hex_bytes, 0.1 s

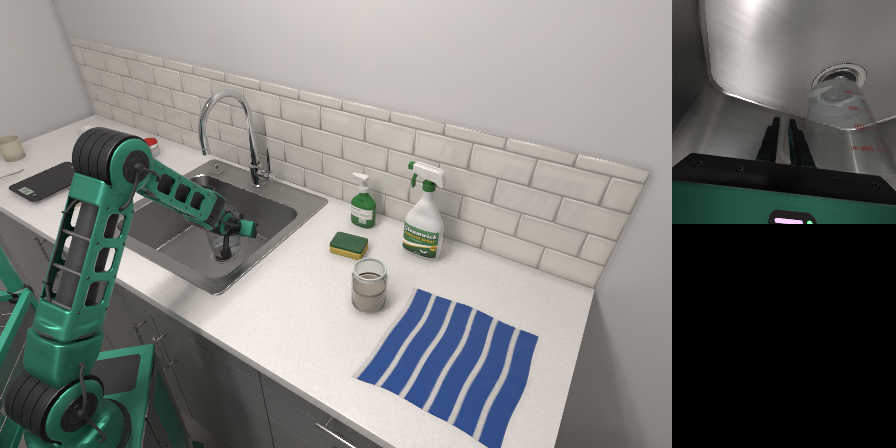R -299 894 1137, 13 71 69, -98 -4 22, 17. Camera 1713, -1 60 80, 100 2 0

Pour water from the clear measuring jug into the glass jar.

800800800800800800FF5
